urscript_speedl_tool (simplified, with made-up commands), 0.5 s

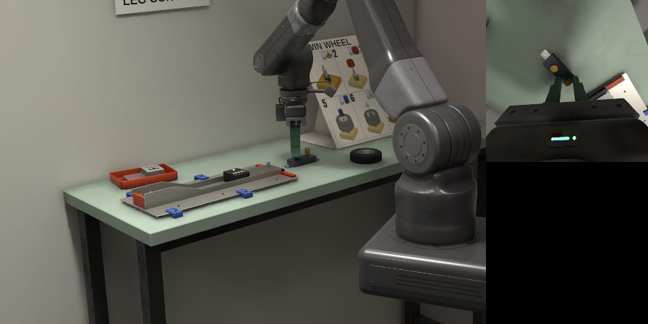R 104 498 1887, -1 100 0, 1 0 -100, 23. Camera 535, -1 27 96, 100 5 0

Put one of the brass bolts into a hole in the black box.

speedl(in_tool([0.000, -0.001, 0.002, 0.00, 0.00, 0.00]), a=5)
rq_move(255)
